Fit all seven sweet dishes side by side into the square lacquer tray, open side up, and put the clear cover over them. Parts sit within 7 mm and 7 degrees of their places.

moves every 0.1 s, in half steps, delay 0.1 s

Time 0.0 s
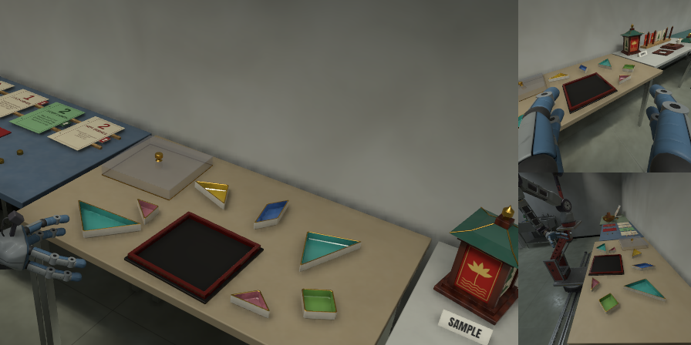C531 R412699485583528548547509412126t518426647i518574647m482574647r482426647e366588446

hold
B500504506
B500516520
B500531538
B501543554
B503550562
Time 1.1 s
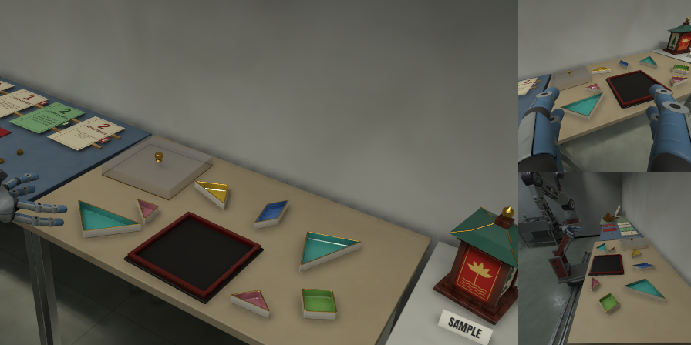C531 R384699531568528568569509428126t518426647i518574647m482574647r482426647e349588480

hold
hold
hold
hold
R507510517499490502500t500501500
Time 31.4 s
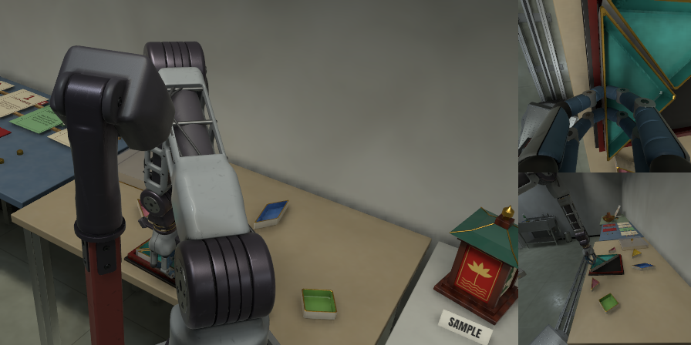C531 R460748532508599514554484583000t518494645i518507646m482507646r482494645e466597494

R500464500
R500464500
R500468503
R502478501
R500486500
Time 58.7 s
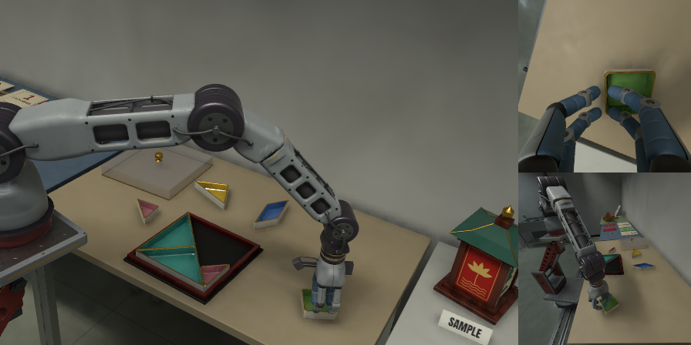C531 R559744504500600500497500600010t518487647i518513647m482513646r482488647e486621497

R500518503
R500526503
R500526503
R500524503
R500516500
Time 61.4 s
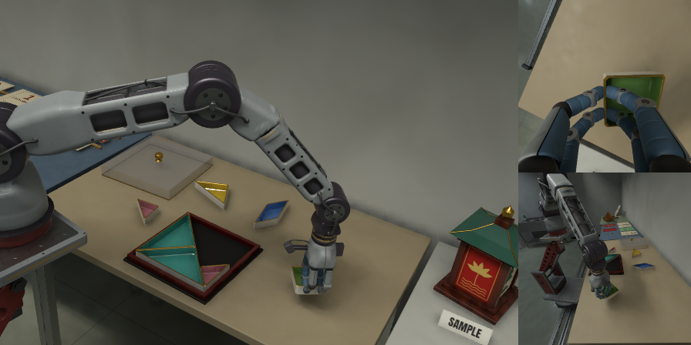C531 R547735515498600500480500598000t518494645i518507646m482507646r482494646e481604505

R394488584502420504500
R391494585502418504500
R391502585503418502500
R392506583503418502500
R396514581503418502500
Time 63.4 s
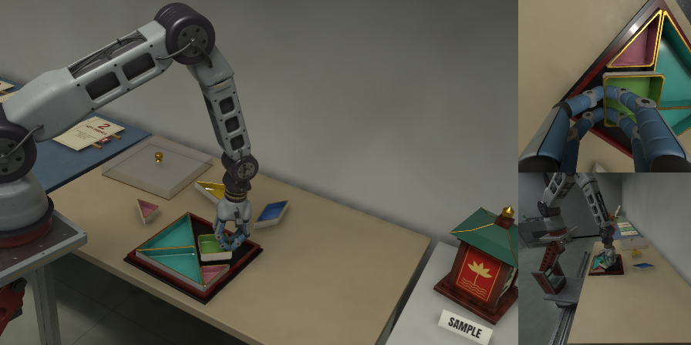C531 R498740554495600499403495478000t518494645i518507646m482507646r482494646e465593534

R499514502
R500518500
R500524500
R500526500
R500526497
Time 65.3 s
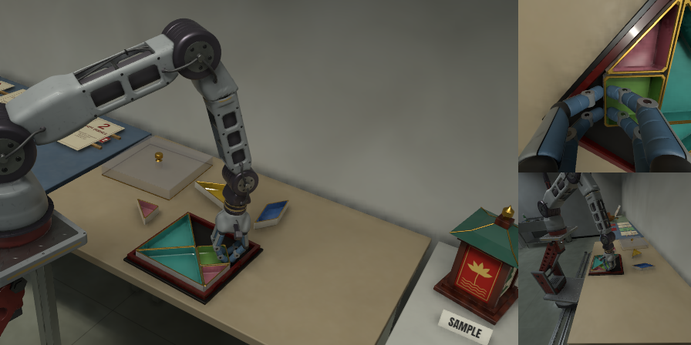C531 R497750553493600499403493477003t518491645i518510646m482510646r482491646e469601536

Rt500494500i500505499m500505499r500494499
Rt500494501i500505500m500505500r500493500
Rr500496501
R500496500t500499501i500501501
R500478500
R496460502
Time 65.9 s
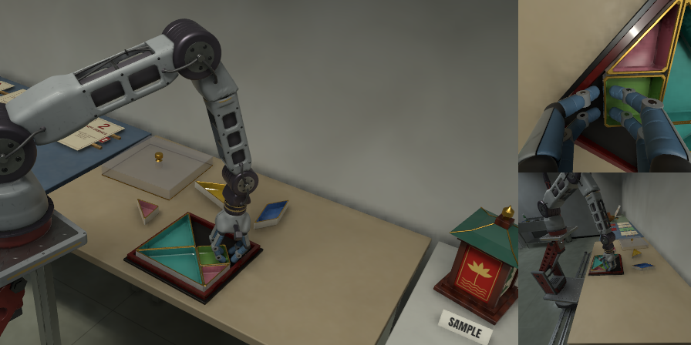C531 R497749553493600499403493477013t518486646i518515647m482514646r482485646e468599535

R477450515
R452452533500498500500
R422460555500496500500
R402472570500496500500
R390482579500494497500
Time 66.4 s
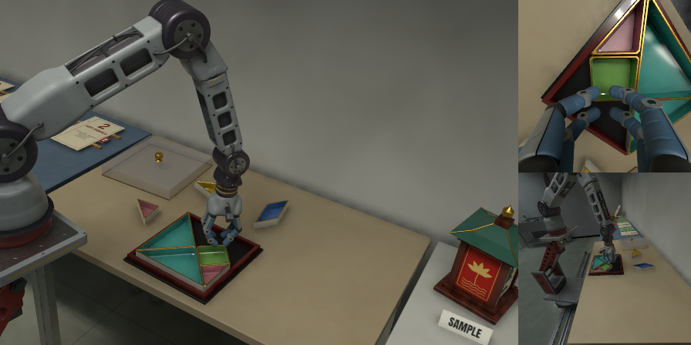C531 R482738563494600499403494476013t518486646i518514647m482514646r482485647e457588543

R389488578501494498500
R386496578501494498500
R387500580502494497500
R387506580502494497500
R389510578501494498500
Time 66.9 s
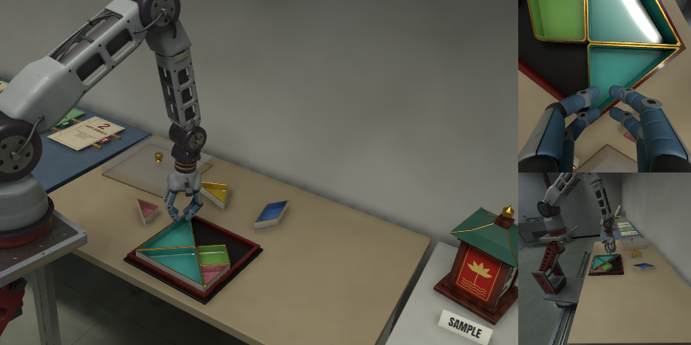C531 R456736582497600499404497471013t518486646i518514647m482514646r482485647e437584560

R392518576501494498500
R399522570502494497500
R419526555501494498500
R441526542501494498500
R468522524
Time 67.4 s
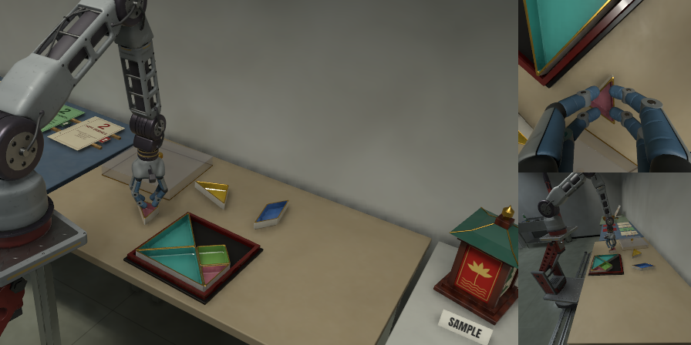C531 R431742600500600500406500465013t518486646i518514647m482514646r482485647e420590574

R484514513503498500500
R495510504
R496504502500498500500
R500502500
R500500500
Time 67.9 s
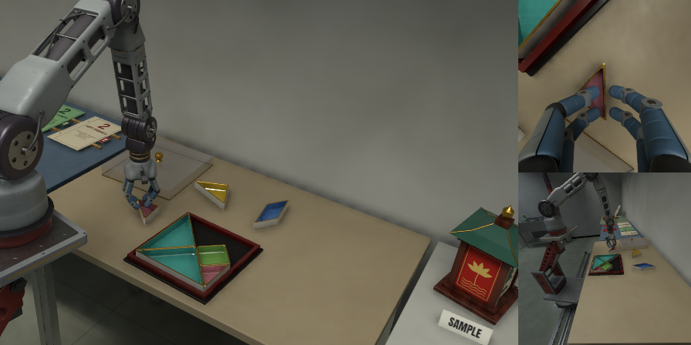C531 R428745602500600500407500464013t518486646i518514647m482514646r482485647e418592576

hold
hold
R500508500
R500518500
R500526500
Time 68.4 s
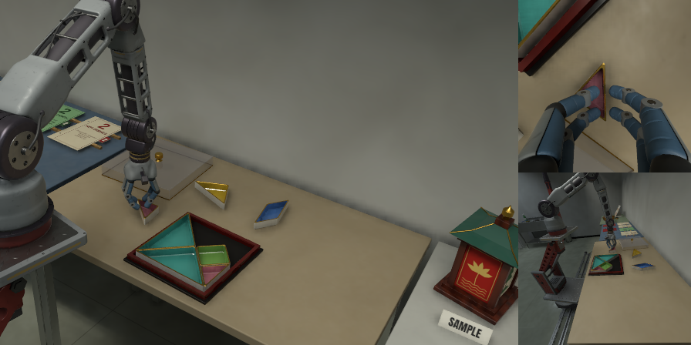C531 R428747602500600500407500464013t518486646i518514647m482514646r482485647e418593577

R500528500
R502524501
R500516500
R500508500
hold
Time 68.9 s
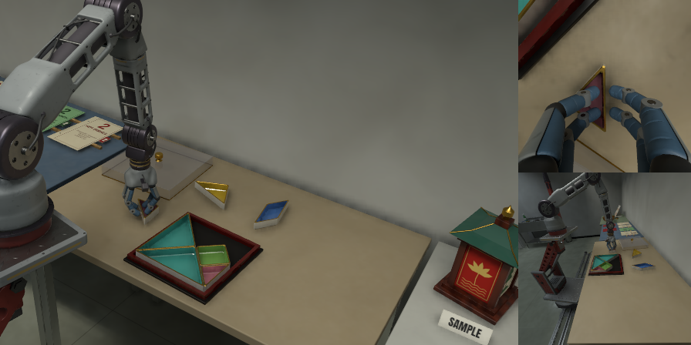C531 R428751602500600500407500464013t518486646i518514647m482514646r482486646e419598579

hold
hold
R500502500t500503500i500496499m500498500r500503500
Rt500505500i500494499m500496500r500504500
R500502500t500505500i500495500r500505500
Rt500505500i500496500m500496500r500505500
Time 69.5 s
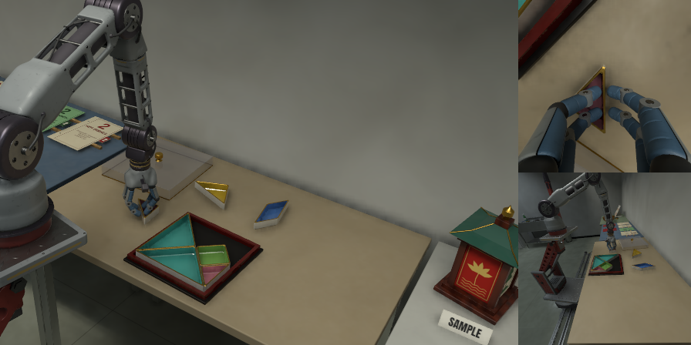C531 R428752602500600500407500464004t518490647i518510646m482511646r482489646e419598579

Rt500505500i500496500m500496500r500505500
Rt499500500i500499500m500496500r500505500
Rt500501499i500498499m500499499r500501499
Rt500512494i500483491m500484492r500516491
Rt500523487i500469481m500470482r500530481
R500498500t500529482i500461472m500462473r500538472
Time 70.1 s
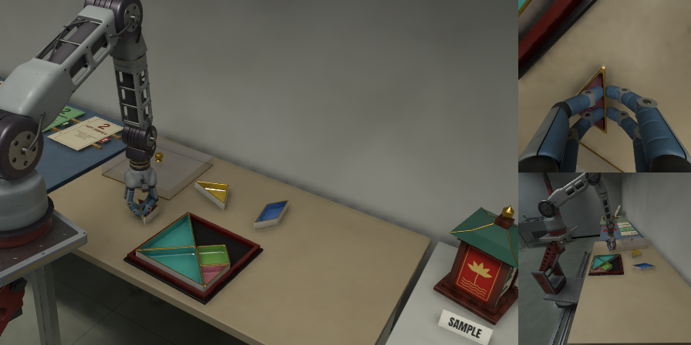C531 R428752602500600500407500464000t518493646i518508646m482508646r482494646e419598579

R500478500
R501456498
R508440496
R519438491500504500500
R539446479499520502500
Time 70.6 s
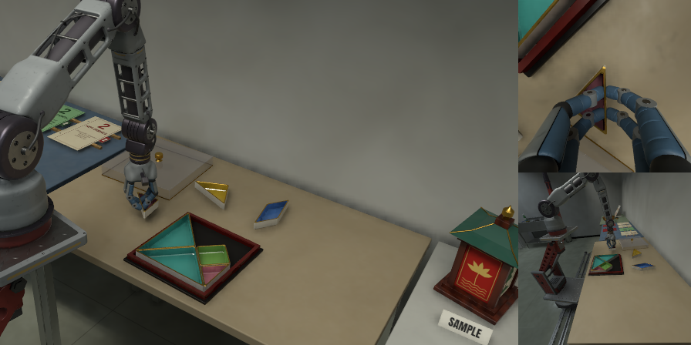C531 R430741601500600500407500464000t518495646i518507646m482507645r482494645e419589574

R558460467499538502500
R572474460497564500500
R574482457497584500500
R577488457497598500500
R577492457498604499500
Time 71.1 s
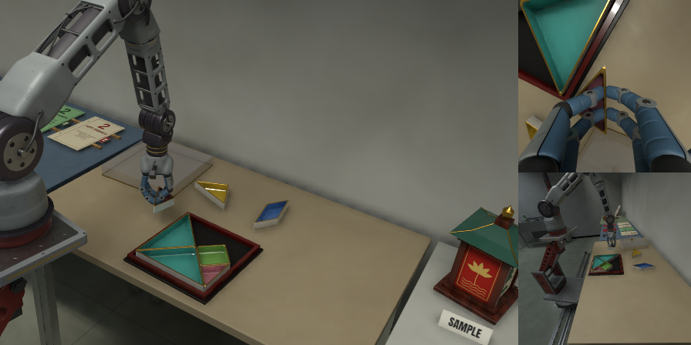C531 R445734592499600499401499514000t518495646i518507646m482507645r482494645e431583564

R576496458498604499500
R576500458498604499500
R576504458498606499500
R576506458498606496500
R574512457498606496500
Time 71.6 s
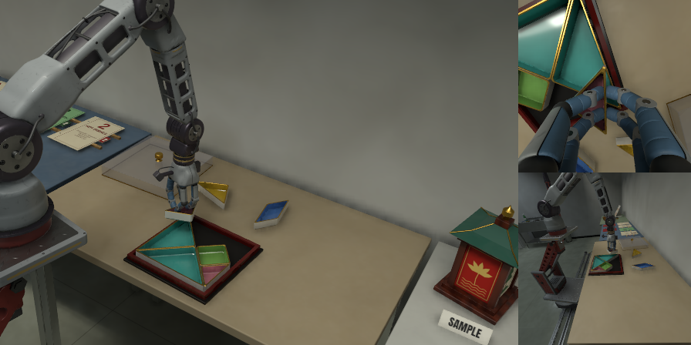C531 R465734581499600499454500589000t518495646i518507646m482507645r482494645e444584555

R573516459498604499500
R564520465498598499500
R552522471500590497500
R531520480500570497500
R519512491501550498500
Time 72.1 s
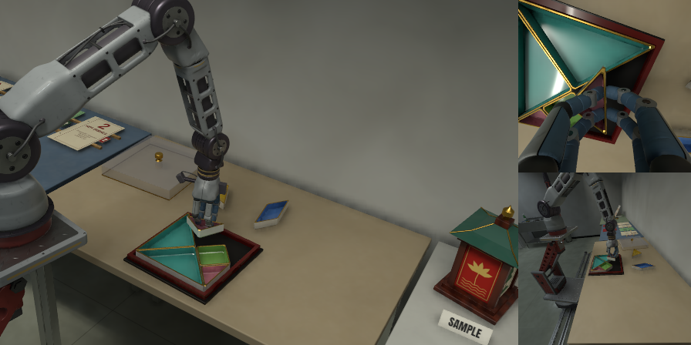C531 R481739572499600499538501593000t518495646i518507646m482507645r482494645e454590548

R507506497500528500500
R504504498498512499500
hold
R500500500500500500500
hold
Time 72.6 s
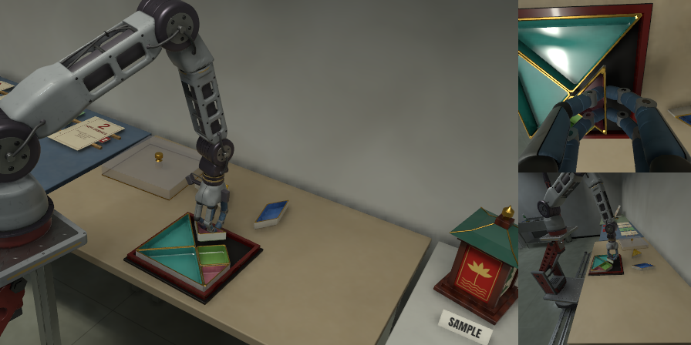C531 R483740571500600499554501584000t518495646i518507646m482507645r482494645e455591548

hold
R497502500502500501500
R496506499505500503500
R498512499
R500518500
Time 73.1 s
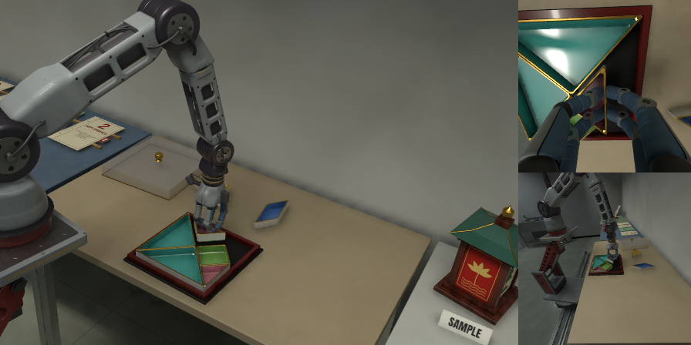C531 R482741571498600501554501584000t518495646i518507646m482507645r482494645e456592548

R499522502
R498526499
R498526499
R498524496
R495518497
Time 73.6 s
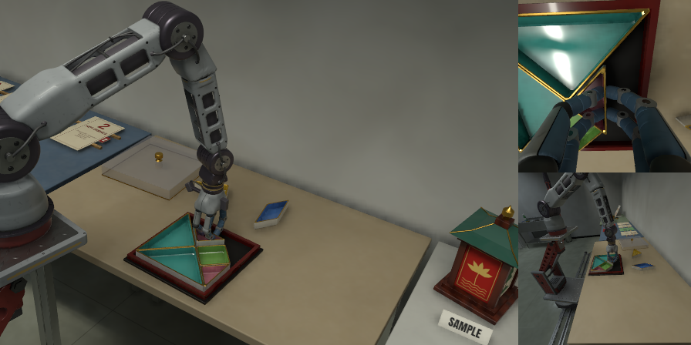C531 R482747571498600501554500584000t518495646i518507646m482507645r482494645e458597549

R496512495t501527482r500536474
R497506498
hold
hold
hold
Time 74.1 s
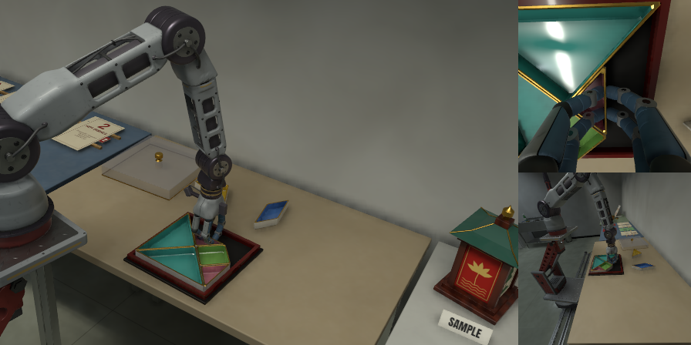C531 R482750570498600501554500584000t519494646i518508646m482508645r482494645e458598549

Rt500514492i500478488m500479489r500520489
Rt500499500i500499500m500499500r500501500
Ri500501500m500501500r500499500
hold
Rt500500499i500500499m500500499r500500499
Ri500500499
Rt500497500i500502500m500502500r500497500
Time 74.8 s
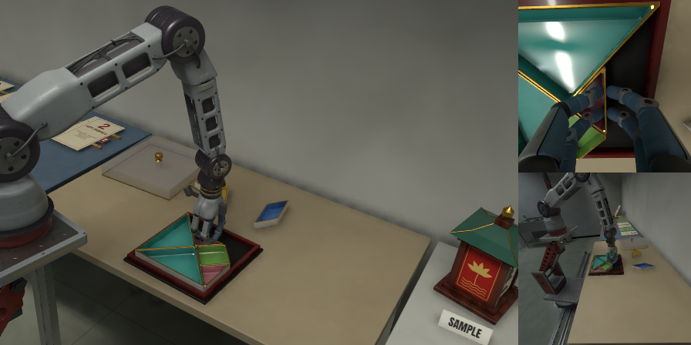C531 R482750570498600501554500584003t519492646i518510646m482510645r482492646e458598549

Rt500497500i500502500m500503500r500497500
Rt500498500m500502500
Rm500499500
R500490500t500501500i500499500r500498500
R500472500i500499500
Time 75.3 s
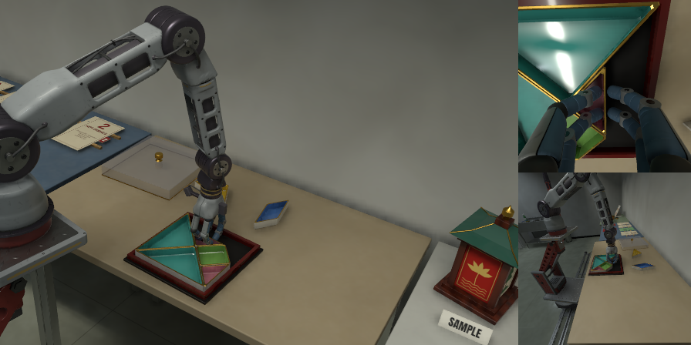C531 R481748570498600501554501584006t519490646i518511646m482511646r482489645e458598549

R509458509500496500500t500499500i500500501m500500501
R523454523500490500500m500501501r500499501
R543460547500472500500t500498501i500501500m500502501r500499501
R564468569500450500500i500501500r500499501
R579480585501430498500
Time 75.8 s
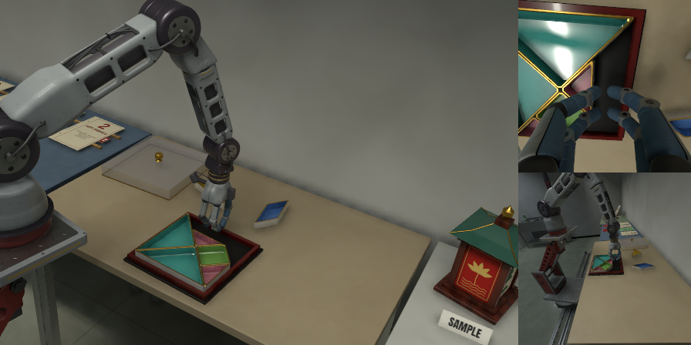C531 R492738581498600500530500595009t519488647i518512647m482512647r482488646e456594549

R585490592501418498500t500499500r500499500
R585498594501412498500
R585504594501410498500
R581510589502410497500
R579518583502410497500
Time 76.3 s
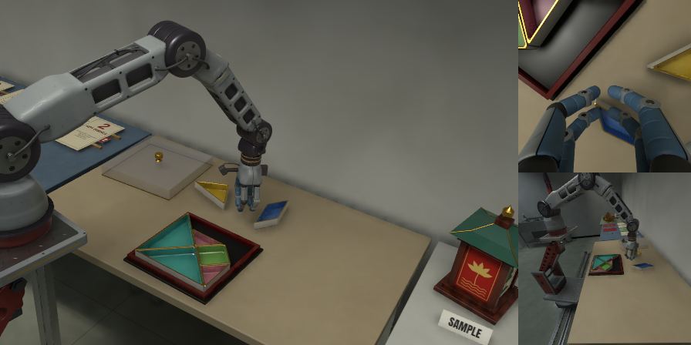C531 R511738602498600500461500592010t519487647i518512647m482512647r482487646e460613556

R565522568502410497500
R546524550502412497500
R529518532502422497500
R516514519501438498500
R509508509501458498500
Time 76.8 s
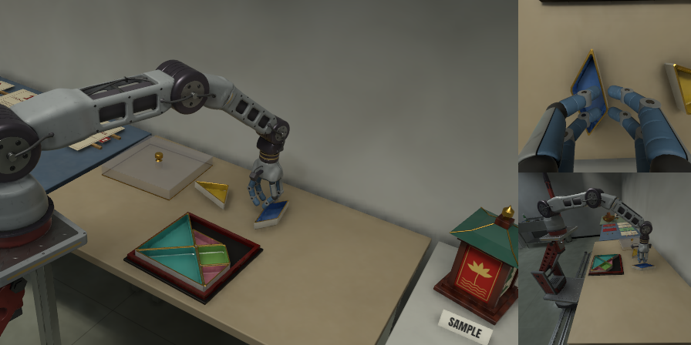C531 R523744614500600500408500540010t519487647i518512647m482512647r482487646e461634559

R502504504501478498500
hold
R500502500
hold
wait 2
R499508502t500499500i500502500m500502500r500499500
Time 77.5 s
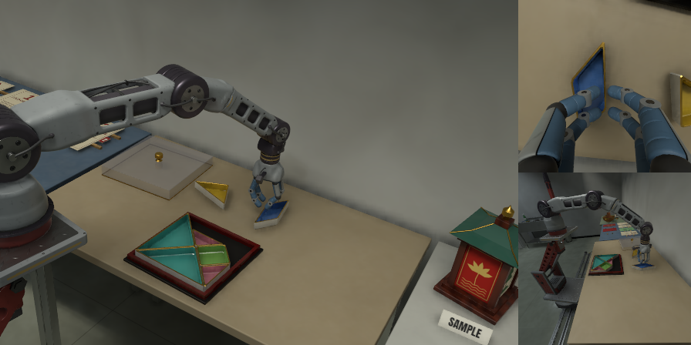C531 R523744614501600501406500535010t519487647i518512647m482512647r482487646e461635559

R500518503
R499526502
R500528500
R500524500
R500518500
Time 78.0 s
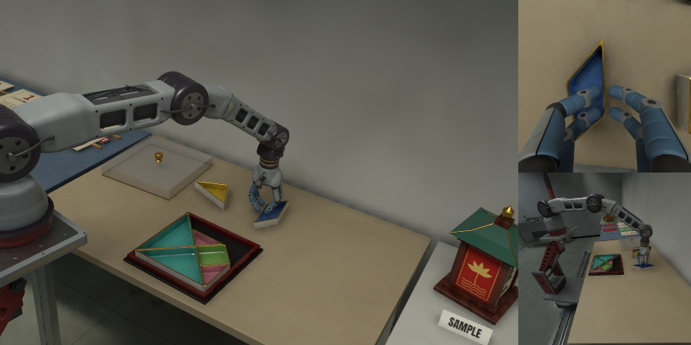C531 R523750615500600500406500535013t519486647i518514647m482514647r482486646e461641559

hold
hold
hold
R500502500t500502500i500498500m500498500r500501500
Rt500505500i500495500m500495500r500504500
R500502500t500505500i500495500m500495500
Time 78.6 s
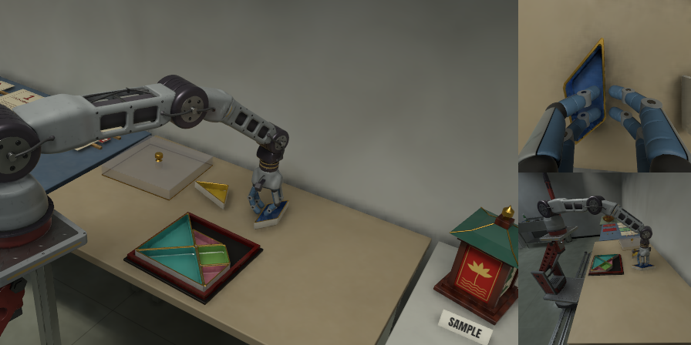C531 R523751615501600501406500535009t519488647i518513647m482513647r482487646e461642559

Rt500505500i500495500m500494500r500505500
Rt500505500i500495500m500494500r500505500
Rt500501500i500494500m500495500r500505500
Rt500502499i500497499m500497499r500502499
R500502500t500513493i500482490m500482490r500517491
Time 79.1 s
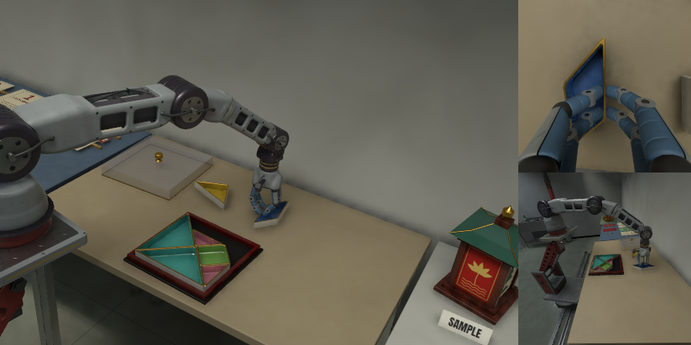C531 R523751615501600501406500535000t519491647i518508647m482507647r482491647e461642559

Rt500524486i500469479m500469479r500531480
R500498500t500530481i500461471m500461470r500539471
R500480500499500502500t500528482i500462472m500462472r500538472
R500460500
R498444499
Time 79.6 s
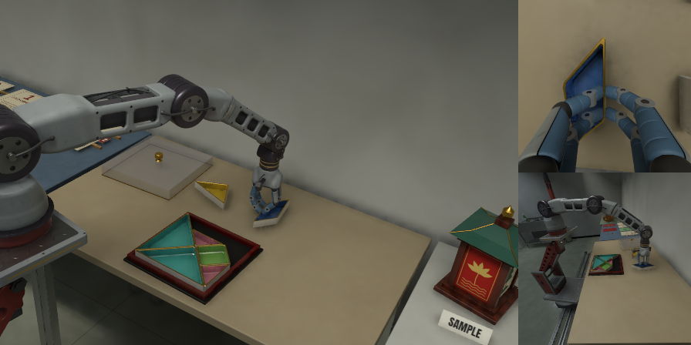C531 R523748615500600500406500535000t519494646i518506646m482506646r482493646e461640559

R490438493497504500500
R466442476497520500500
R442454457497542500500
R423468443497566500500
R416484438494584501500
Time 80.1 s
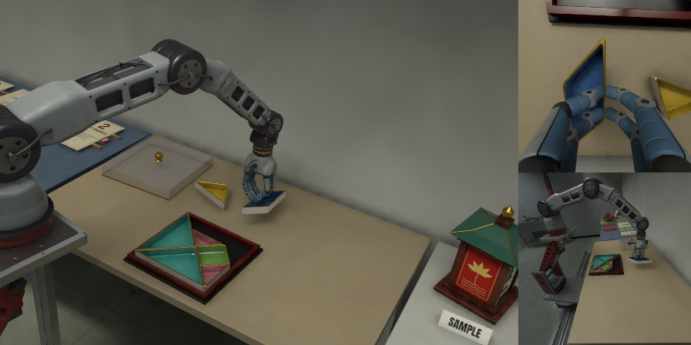C531 R512735607499600499419500559000t519494646i518506646m482506646r482493646e458614558

R413494436494594501500
R416502436496598499500
R416510438496598499500
R423516443497598498500
R441520456497596498500
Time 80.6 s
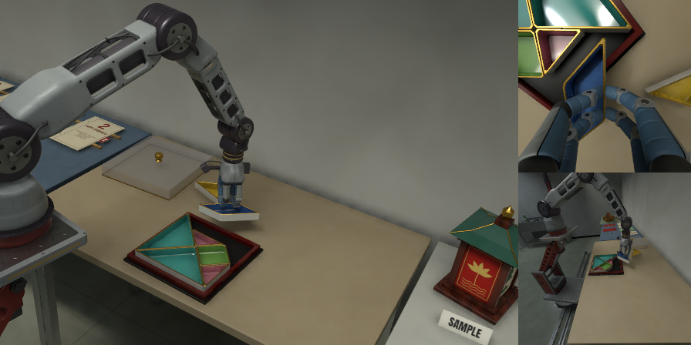C531 R490737591498600497492503600000t519494646i518506646m482506646r482493646e452597555

R459518471497594498500
R477516484498580499500
R489510492498560499500
R496506495498536499500
R498502499497516500500
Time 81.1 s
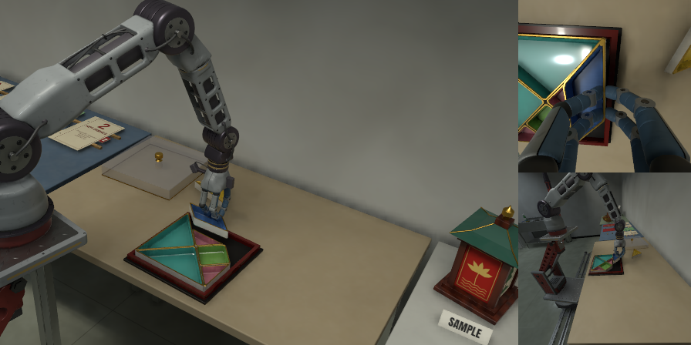C531 R484740587498600496552504586000t519494646i518506646m482506646r482493646e452596556

R498500499
R500500500500502500500
hold
hold
R501502498502496501500
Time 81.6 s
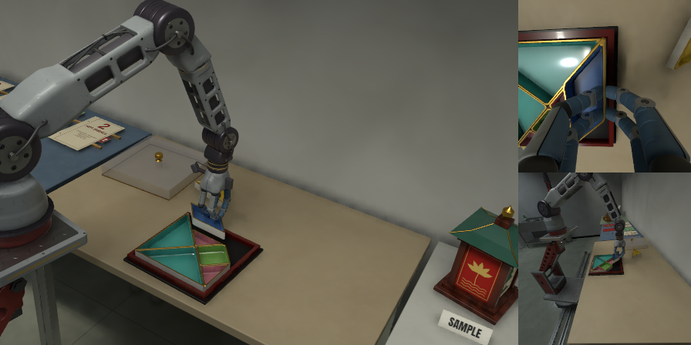C531 R484740587498600496554504584000t519494646i518506646m482506646r482493646e452596556

R502506497504494501500
R502514497
R501520498
R500526500
R500524500
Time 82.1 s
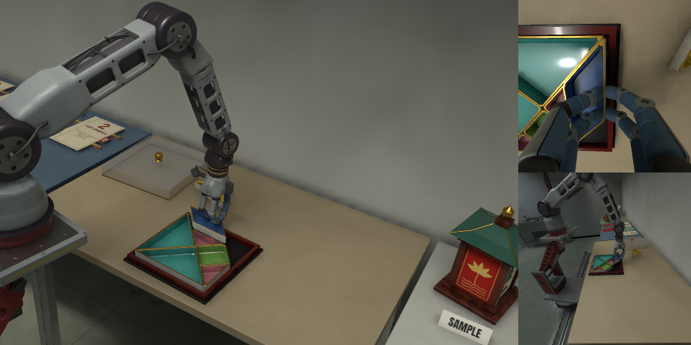C531 R485745586498600498552503586000t519494646i518506646m482506646r482493646e453599556

R499522502
R498516503
R496512502
R496510502
hold
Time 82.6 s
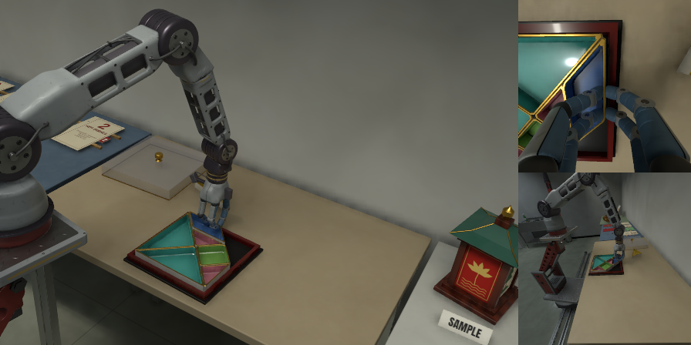C531 R484749586498600498552503586000t519494646i518506646m482506646r482493646e454603557

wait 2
R500500500t500522487i500470480m500471481r500530481
Rt500508497i500489495m500489495r500511495
Rt500499500i500500501m500500501r500500501
Ri500501500m500501500r500499500
Rt500500499
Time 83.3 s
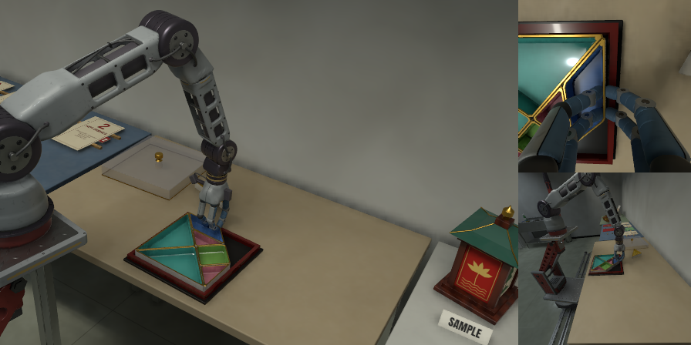C531 R484749587498600498552503586001t519491647i518508647m482507647r482490647e454603557

Rt500500499i500501499m500501499r500500499
Rt500498499i500503499m500503499r500499499
Rt500495500i500507500m500507500r500495500
Ri500507500m500508500r500495500
Rm500506501
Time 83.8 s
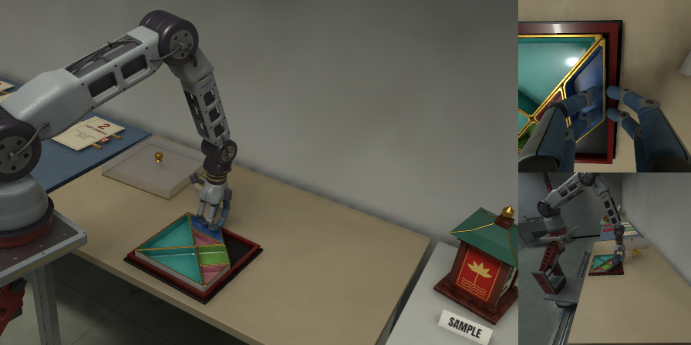C531 R484749587498600498552503586011t519486646i518513646m482512646r482486646e454603557

R500498500i500502501m500504501r500499500
R500482500
R499464504m500501501
R504456522500506500500i500499500m500499500
R508460547500514500500
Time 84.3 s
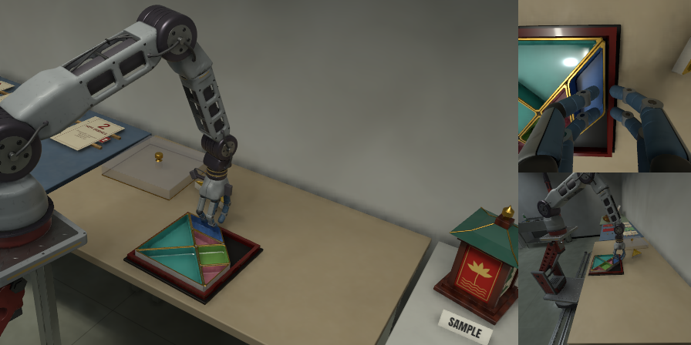C531 R484743588498600498553503585014t519486646i518515647m482516647r482485646e452599557

R514470581500532500500
R518478606501548498500
R519492622500558497500
R520502624500562497500
R519512619501564498500
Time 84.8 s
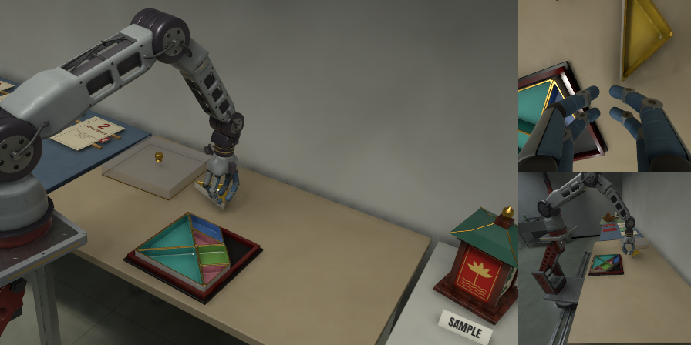C531 R489739618498600499586502551013t519486646i518515647m482515646r482485646e448608566

R518518606502566497500
R514522581502564497500
R510522556502562497500
R505516531502554497500
R503510517501542498500
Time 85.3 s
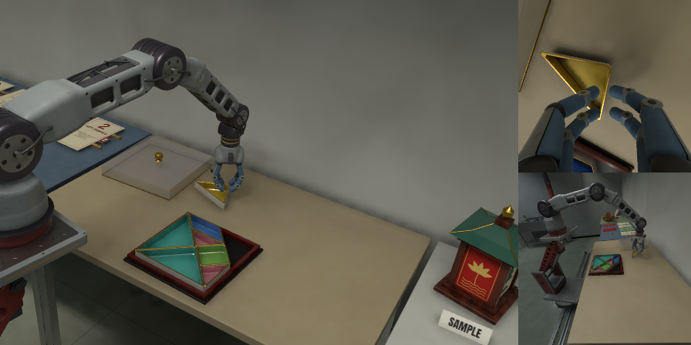C531 R492743634500600500600500505013t519486646i518515647m482515646r482485646e446626572

R501506506503526500500
R500504503503512500500
hold
hold
R501500498500500500500
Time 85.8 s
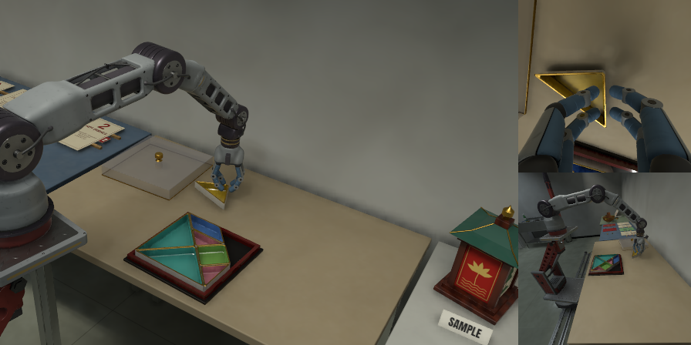C531 R492744635500600501600500492013t519486646i518515647m482515646r482485646e446627573

hold
hold
hold
R497508500
R496518499499500502500
R496528499
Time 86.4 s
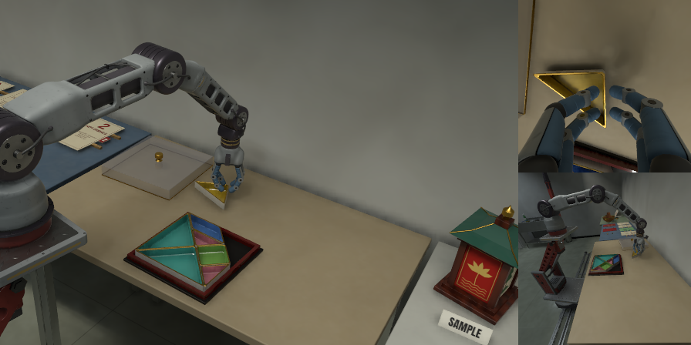C531 R492746635500600501600500492013t519486646i518515647m482515646r482485646e446628573

R498530499
R500524500
R500516500
R500508500
hold
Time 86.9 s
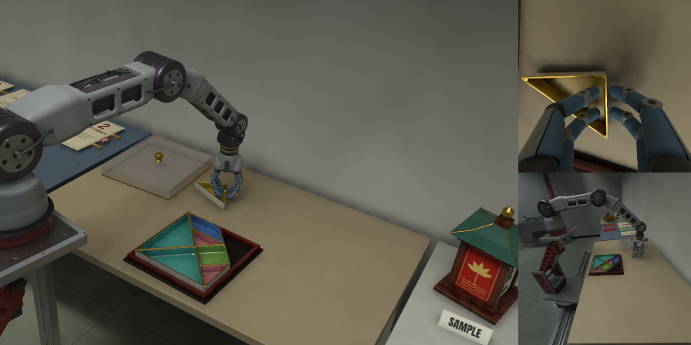C531 R491751634499600500600501492013t519486646i518515647m482515646r482485646e446633573

hold
R500502500t500501500i500498500m500499500
Rt500505500i500495500m500495500r500504500
R500502500i500495500
Rt500505500i500495500m500495500r500504500
Rt500505500i500494500m500495500r500504500
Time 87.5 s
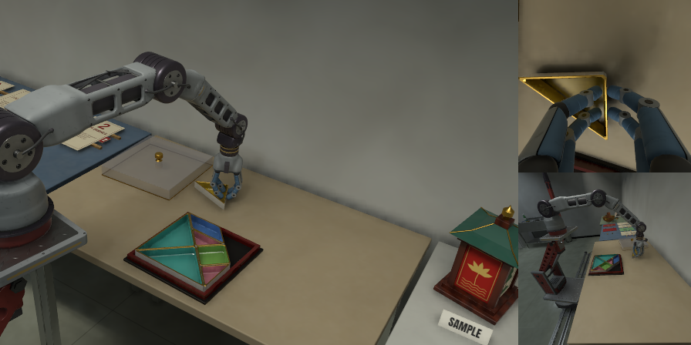C531 R491752634500600500600500492004t519491646i518510647m482511647r482489646e446633573

Rt500504500i500494499m500495500r500504500
Rt500499500i500499499m500499500r500504500
Rr500502500
Rt500513494i500482492m500484492r500515493
R500498500t500524488i500467481m500469481r500529482
